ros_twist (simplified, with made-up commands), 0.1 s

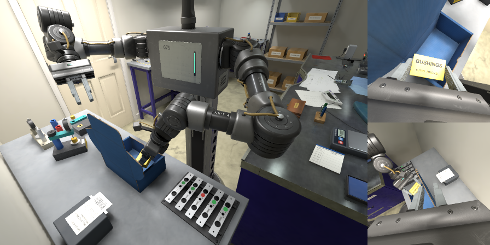R 537 -98 369, 30 64 -71, 91 -42 0, 24. L 468 39 126, 16 -55 -82, -96 -28 0, 79. Base. Camera 787 424 597, -70 -44 -56, -52 86 -3

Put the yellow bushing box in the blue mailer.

right_twist: {linear: {x: 0.000, y: 0.000, z: 0.000}, angular: {x: 0.00, y: 0.00, z: 0.00}}
right_gripper: {position: 0.024}
left_twist: {linear: {x: -0.027, y: -0.166, z: -0.011}, angular: {x: -0.02, y: 0.00, z: -0.73}}
left_gripper: {position: 0.075}
cmd_vel: {linear: {x: 0.000, y: 0.000}, angular: {z: 0.00}}
